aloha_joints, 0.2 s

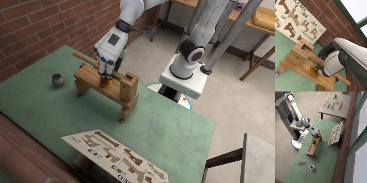R joints 42 -7 117 20 48 -75, 490 -275 281, 3 -11 -99, 100 -1 3, 32, tips 21 39 176, 34 92 178, 9 93 178, -15 59 83, -31 58 75. Torso joints 413. Base. Camera 850 11 757, -56 -22 -80, -49 86 11
[0.742, -0.130, 2.041, 0.341, 0.835, -1.313, 0.24, 0.021, 0.039, 0.176, 0.034, 0.092, 0.178, 0.009, 0.093, 0.178, -0.015, 0.059, 0.083, -0.031, 0.058, 0.075, 0.413, 0.000, 0.000, 0.000]

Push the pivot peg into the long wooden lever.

[0.741, -0.133, 2.029, 0.327, 0.850, -1.305, 0.26, 0.021, 0.037, 0.176, 0.034, 0.096, 0.178, 0.009, 0.096, 0.178, -0.015, 0.058, 0.090, -0.030, 0.056, 0.078, 0.414, 0.000, 0.000, 0.000]
